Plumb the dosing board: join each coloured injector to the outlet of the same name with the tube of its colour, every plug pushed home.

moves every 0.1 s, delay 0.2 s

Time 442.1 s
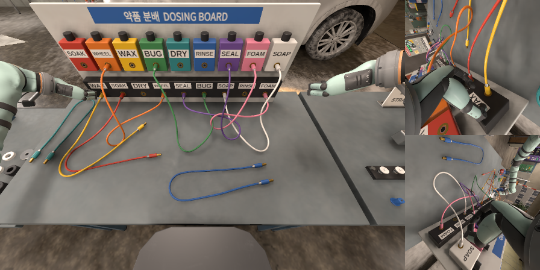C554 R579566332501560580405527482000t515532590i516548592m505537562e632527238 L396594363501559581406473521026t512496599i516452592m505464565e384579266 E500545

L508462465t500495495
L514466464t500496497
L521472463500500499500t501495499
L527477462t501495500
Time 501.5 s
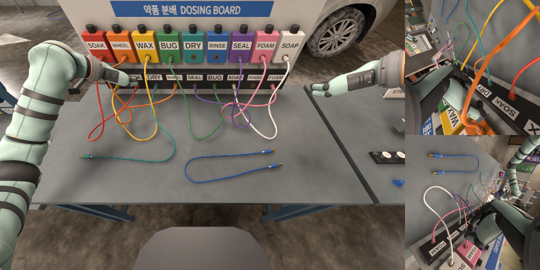C554 R580566331502560580405527482000t515531590i515547591m506537562e633527237 L438583366498553585405472516024t513492592i515447592m505463563e395584275 E500545

L482495457499476499500t500496500
L480509458499476499500t501496500
L479514459499476499500t501495500e482499471
L479515462498476499500t501495500e485499474
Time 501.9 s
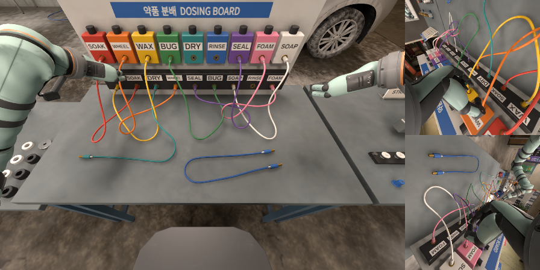C554 R580566331502560580405527482000t515531590i515547591m506537562e632527237 L432571350468554578406472481017t513485591i515447592m505464562e384578268 E500545

L477514475498476499500t500495500
L475513487499476499500t500495500
L474514492499476499500t500495500
L475517492499476499500t500495500
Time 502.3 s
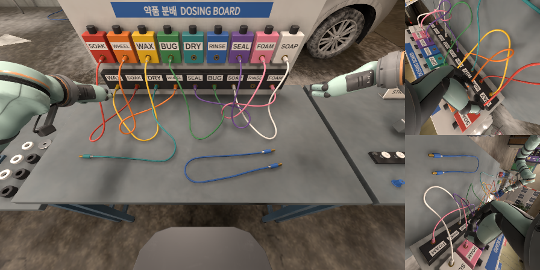C554 R580566332502560580405527482000t515531590i515547591m506537562e633527237 L424576335446556563416473453012t514480591i515447592m505464562e378577257 E500545

L477527490499476499500e502510496
L482536487499476499500t500497500e505519495
L488542482499476499500t500497499e509525495
L494544479499477499500
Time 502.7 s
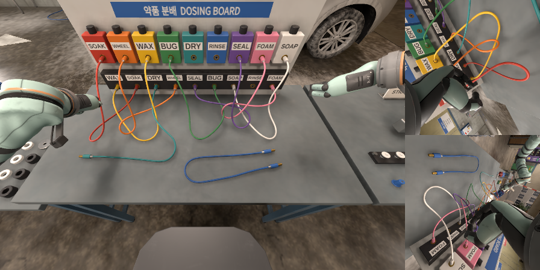C554 R580566332502560580405527482000t515531590i515547591m506537562e632527237 L412584331428557539438473426007t514474591i515447592m505464562e376578254 E500545

L497542478500480499500t500497500
L498536477500485500500
L498526474500491500500t501500499i501503499
L499517473t501492495i502511495m500500498
